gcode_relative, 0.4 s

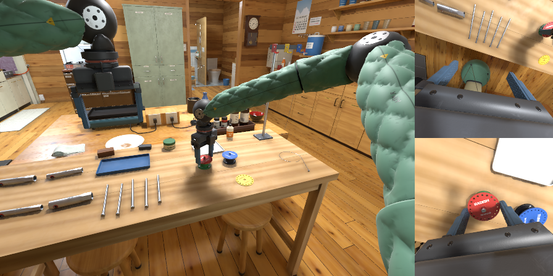R 798 -305 45, 0 0 -100, 42 -91 0, 69. L 641 -3 315, 0 0 -100, 0 -100 0, 110. Camera 146 -38 478, 83 -36 -44, -39 -92 0

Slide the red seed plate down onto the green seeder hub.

T1 G91 G1 X0.1 Y0.0 Z0.0 A0.2 B0.1 C0.0 S88.9
